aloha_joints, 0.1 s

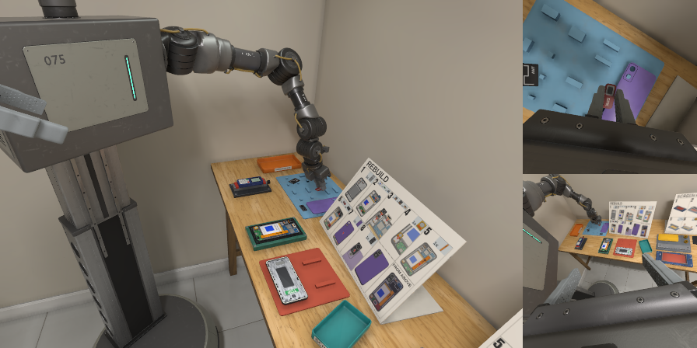R joints 81 60 -34 140 -65 30 -68, 368 -168 590, 10 81 -57, 99 -14 -3, 110. L joints 63 73 -116 85 -34 -28 -6, 359 676 73, 14 38 -91, 96 -29 2, 19. Torso joints 915. Base. Camera 805 -266 719, -54 67 -51, 77 64 2
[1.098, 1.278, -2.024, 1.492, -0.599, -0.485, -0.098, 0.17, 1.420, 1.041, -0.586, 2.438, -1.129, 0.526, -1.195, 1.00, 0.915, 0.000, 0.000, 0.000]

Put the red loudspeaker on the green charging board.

[1.123, 1.261, -1.959, 1.581, -0.755, -0.483, 0.121, 0.13, 1.420, 1.041, -0.586, 2.436, -1.130, 0.526, -1.198, 1.00, 0.915, 0.000, 0.000, 0.000]
